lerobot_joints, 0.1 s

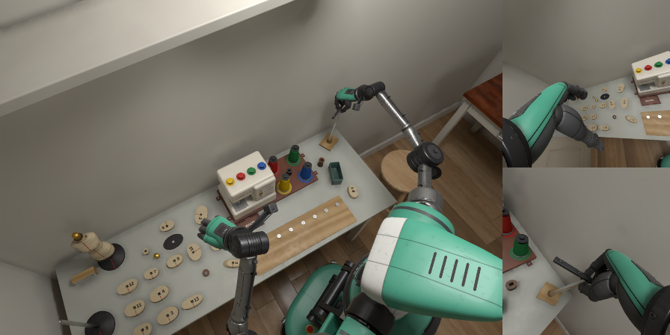R joints 51 73 -29 60 84 -64 -23, 520 -628 287, 2 -1 -100, 100 -1 2, 0, tips 15 35 124, 17 53 125, 6 43 71, -10 40 64, -21 40 57. L joints 110 43 -50 94 75 -115 43, 462 206 617, 0 0 -100, -100 0 0, 96, tips 15 12 123, 21 -106 124, 4 -106 125, -13 -107 122, -28 -104 102. Torso joints 298. Base. Camera 218 357 1507, 32 -36 -88, -79 -61 -4
{"right_j1.pos": 51.1, "right_j2.pos": 73.5, "right_j3.pos": -29.5, "right_j4.pos": 60.1, "right_j5.pos": 84.5, "right_j6.pos": -64.2, "right_j7.pos": -22.8, "right_grip.pos": 0, "right_thumb_x.pos": 15.1, "right_thumb_y.pos": 34.6, "right_thumb_z.pos": 124.2, "right_index_x.pos": 17.0, "right_index_y.pos": 52.8, "right_index_z.pos": 125.5, "right_middle_x.pos": 6.4, "right_middle_y.pos": 43.2, "right_middle_z.pos": 71.0, "right_ring_x.pos": -9.8, "right_ring_y.pos": 40.2, "right_ring_z.pos": 63.6, "right_little_x.pos": -21.0, "right_little_y.pos": 39.6, "right_little_z.pos": 57.1, "left_j1.pos": 110.2, "left_j2.pos": 42.6, "left_j3.pos": -50.3, "left_j4.pos": 93.9, "left_j5.pos": 75.0, "left_j6.pos": -115.4, "left_j7.pos": 42.5, "left_grip.pos": 100, "left_thumb_x.pos": 15.0, "left_thumb_y.pos": 12.0, "left_thumb_z.pos": 123.1, "left_index_x.pos": 21.1, "left_index_y.pos": -105.7, "left_index_z.pos": 124.2, "left_middle_x.pos": 4.0, "left_middle_y.pos": -106.2, "left_middle_z.pos": 125.3, "left_ring_x.pos": -12.5, "left_ring_y.pos": -106.9, "left_ring_z.pos": 121.5, "left_little_x.pos": -28.1, "left_little_y.pos": -104.4, "left_little_z.pos": 102.2, "t1.pos": 298.2, "forward.pos": 0.0, "left.pos": 0.0, "turn_left.pos": 0.0}

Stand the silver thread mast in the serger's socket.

{"right_j1.pos": 51.9, "right_j2.pos": 73.5, "right_j3.pos": -29.4, "right_j4.pos": 60.1, "right_j5.pos": 84.0, "right_j6.pos": -65.1, "right_j7.pos": -22.6, "right_grip.pos": 0, "right_thumb_x.pos": 16.0, "right_thumb_y.pos": 46.0, "right_thumb_z.pos": 120.6, "right_index_x.pos": 18.6, "right_index_y.pos": 41.6, "right_index_z.pos": 120.8, "right_middle_x.pos": 6.4, "right_middle_y.pos": 43.2, "right_middle_z.pos": 68.0, "right_ring_x.pos": -9.8, "right_ring_y.pos": 40.2, "right_ring_z.pos": 60.6, "right_little_x.pos": -21.0, "right_little_y.pos": 39.6, "right_little_z.pos": 55.1, "left_j1.pos": 110.2, "left_j2.pos": 42.7, "left_j3.pos": -50.2, "left_j4.pos": 93.9, "left_j5.pos": 75.0, "left_j6.pos": -115.4, "left_j7.pos": 42.5, "left_grip.pos": 100, "left_thumb_x.pos": 15.0, "left_thumb_y.pos": 12.0, "left_thumb_z.pos": 123.1, "left_index_x.pos": 21.1, "left_index_y.pos": -105.7, "left_index_z.pos": 124.2, "left_middle_x.pos": 4.0, "left_middle_y.pos": -106.2, "left_middle_z.pos": 125.3, "left_ring_x.pos": -12.5, "left_ring_y.pos": -106.9, "left_ring_z.pos": 121.5, "left_little_x.pos": -28.1, "left_little_y.pos": -104.4, "left_little_z.pos": 102.2, "t1.pos": 298.1, "forward.pos": -0.1, "left.pos": 0.0, "turn_left.pos": 0.0}
